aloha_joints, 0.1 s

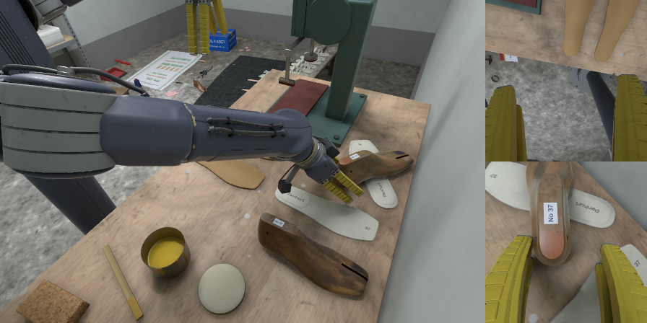R joints 90 8 -126 59 -120 31 -131, 865 -25 36, 64 22 -74, 36 -93 3, 80. L joints 109 41 -96 113 -110 110 -151, 516 189 282, 0 0 -100, -12 -99 0, 110. Camera 711 -459 532, -15 69 -71, 99 14 -6
[1.908, 0.716, -1.679, 1.975, -1.913, 1.919, -2.635, 1.00, 1.573, 0.136, -2.201, 1.037, -2.090, 0.548, -2.286, 0.72]

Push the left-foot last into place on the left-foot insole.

[1.908, 0.715, -1.680, 1.974, -1.913, 1.920, -2.635, 1.00, 1.559, 0.156, -2.162, 1.038, -2.146, 0.597, -2.270, 0.72]
